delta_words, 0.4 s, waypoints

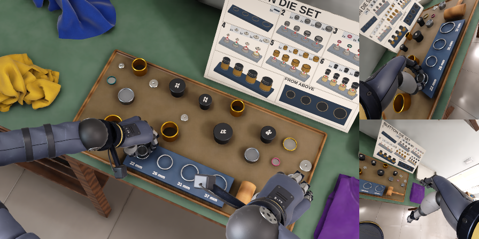R 155 925 244, 0 100 0, 65 0 76, 96, tips 15 -12 123, 21 106 124, 4 106 125, -13 107 122, -28 104 102. L -101 1281 484, 0 100 0, -87 0 -49, 22, tips 15 -27 124, 24 -64 126, 5 -64 125, -10 -43 56, -22 -42 51. Camera 1321, 0 91 41, 100 0 0

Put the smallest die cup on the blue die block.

R right 0 L left 1 up 7 away 3 open 8t500505500i499495500m500495500r500501500l500500500
